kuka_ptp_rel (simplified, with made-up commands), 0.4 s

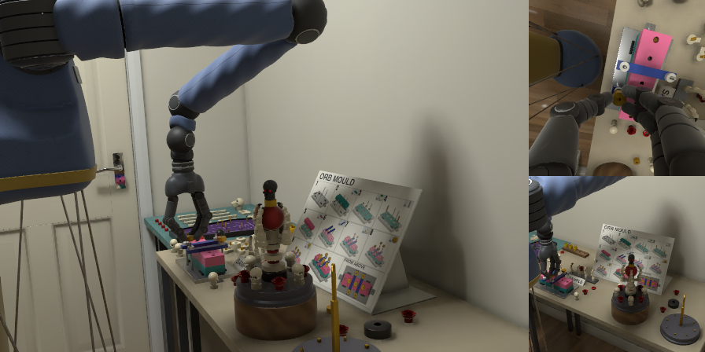R joints 95 6 -120 130 -63 -16 -159, 418 56 120, 1 1 -100, 99 16 1, 13, tips 0 -18 176, 15 17 177, -15 19 177. Torso joints 836. Base. Camera 53 -1442 505, 37 92 -15, 92 -38 -5

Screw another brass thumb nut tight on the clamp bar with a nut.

PTP_REL {A1 -0.23, A2 -0.24, A3 -0.22, A4 -0.48, A5 -0.09, A6 0.24, A7 -0.68}
GRIP(0.0)
